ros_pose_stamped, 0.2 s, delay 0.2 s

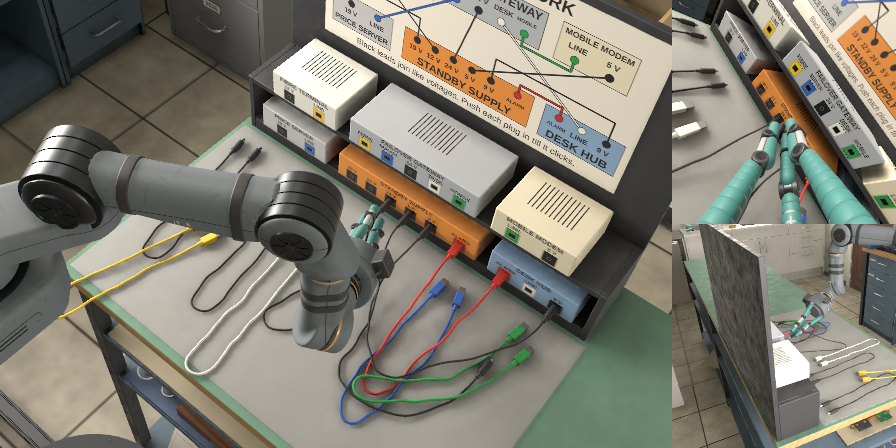R 604 -255 110, 87 35 -35, 32 13 94, 14. Base. Camera -140 -737 1257, 48 36 -80, 64 -77 4
pose: {position: {x: 0.6037, y: -0.2549, z: 0.1100}, orientation: {x: 0.457, y: 0.681, z: 0.474, w: 0.320}}
gripper: {position: 0.0137}
base: {forward: 0.0000, left: 0.0000, turn_left: 0.000}

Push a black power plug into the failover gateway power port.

pose: {position: {x: 0.6175, y: -0.2565, z: 0.1501}, orientation: {x: 0.545, y: 0.613, z: 0.428, w: 0.380}}
gripper: {position: 0.0000}
